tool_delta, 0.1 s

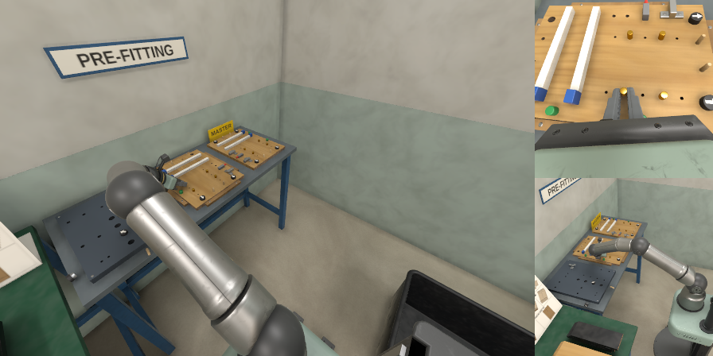R -381 595 688, 34 72 61, 87 1 -49, 10. Base. Camera 609, 0 63 77, 100 0 0

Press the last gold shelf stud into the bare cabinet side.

R497500504500499500490 B500500500
